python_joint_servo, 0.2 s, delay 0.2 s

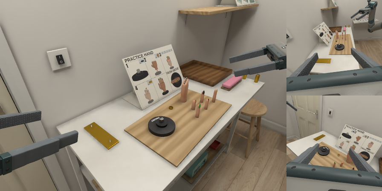R joints 9 54 53 139 -85 90 6, 441 -417 312, 83 43 -36, 48 -88 5, 116. L joints 54 42 -12 101 -70 85 -30, 609 210 311, 18 -92 -36, -98 -19 0, 128. Torso joints 580. Base. Camera 257 271 555, 61 -61 -51, -72 -70 -3
right.servo_j([0.164, 0.944, 0.923, 2.428, -1.487, 1.565, 0.101])
right.gripper.move(0.116)
left.servo_j([0.941, 0.736, -0.209, 1.770, -1.221, 1.490, -0.515])
left.gripper.move(0.128)
torso.move(0.580)
base.move(0.000, 0.000, 0.000)

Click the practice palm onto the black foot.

right.servo_j([0.225, 1.111, 0.551, 2.195, -1.638, 1.479, 0.040])
